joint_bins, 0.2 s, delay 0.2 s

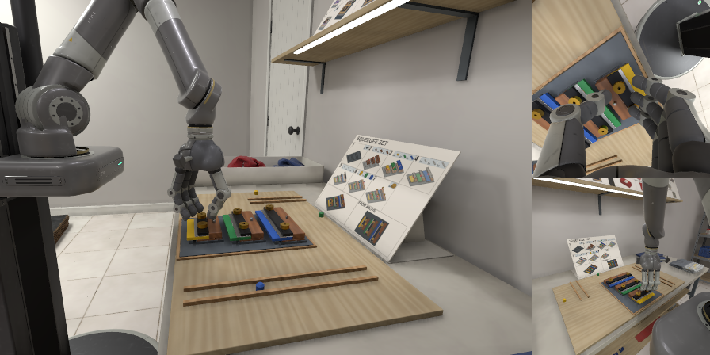R joints -48 29 -68 137 32 47 143, 407 -83 94, 0 0 -100, -88 48 0, 32, tips 0 -29 176, 30 26 178, 0 26 178, -30 26 178. Torso joints 733. Base. Camera 449 -776 341, 16 96 -23, 99 -16 4

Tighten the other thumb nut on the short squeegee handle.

146 116 150 129 112 119 65 52 128 128 128 128 128 128 128 128 128 128 128 128 128 128 128 128
